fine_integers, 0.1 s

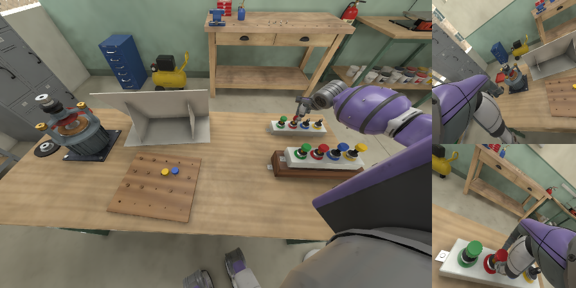R 455 -592 95, 0 0 -100, 75 -66 0, 13, tips 17 27 124, 15 66 125, 7 45 62, -10 43 56. L 339 382 429, 0 0 -100, -100 0 0, 96, tips 15 12 123, 21 -106 124, 4 -106 125, -12 -107 122. Base. Head -24 53. Camera 146 -30 567, 55 -25 -80, -41 -91 0
45463,-59154,9518,28609,12933,-54,1324,1653,2746,12395,1480,6634,12503,676,4506,6228,-1032,4338,5568,33881,38236,42940,22214,-22209,44,9600,1510,1203,12308,2108,-10567,12423,402,-10621,12530,-1249,-10690,12154,0,0,0,-4204,9261

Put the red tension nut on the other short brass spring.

45474,-59143,9381,28609,12940,-41,1426,1647,2639,12395,1478,6744,12509,676,4508,6220,-1030,4341,5560,33889,38248,42935,22215,-22207,44,9600,1510,1203,12308,2108,-10567,12423,402,-10621,12530,-1249,-10691,12154,14,5,0,-4229,9264
